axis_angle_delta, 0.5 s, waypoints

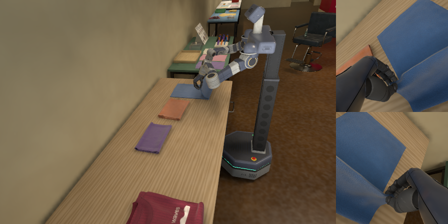R 458 -185 932, -25 0 -97, 97 0 -25, 0, tips 16 41 124, 22 53 126, 4 52 126, -12 47 122, -28 49 109. L 459 79 934, -25 0 -97, -97 0 25, 0, tips 15 -43 122, 21 -58 125, 4 -57 125, -12 -53 122, -28 -55 109. Base. Camera 145 1799 1801, 30 -79 -54, -95 -30 -9

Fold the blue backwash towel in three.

right position: 3.9 0.0 -3.6; rotation: 0.07 1.00 -0.05 3.3; thumb: 0.2 1.8 -0.8; index: -0.3 -1.4 -0.5; middle: 0.1 -0.6 -0.3; ring: 0.0 0.1 0.0; little: 0.0 0.0 0.0
left position: 3.9 0.0 -3.6; rotation: -0.02 1.00 -0.02 3.4; thumb: 0.2 -1.3 -0.6; index: -0.1 1.0 -0.3; middle: 0.0 0.4 -0.2; ring: 0.0 0.0 0.0; little: 0.0 0.0 0.0
base: 0.0 0.0 0.0
